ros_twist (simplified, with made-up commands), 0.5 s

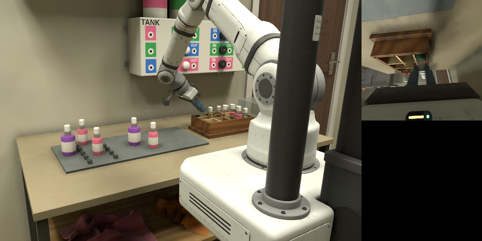R 663 -202 95, -1 -72 -70, 100 -1 0, 17. Base. Camera -368 515 382, 83 -50 -26, -51 -86 2

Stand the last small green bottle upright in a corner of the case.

twist: {linear: {x: 0.000, y: 0.000, z: -0.005}, angular: {x: 0.01, y: -0.01, z: 0.00}}
gripper: {position: 0.000}
cmd_vel: {linear: {x: 0.000, y: 0.000}, angular: {z: 0.000}}
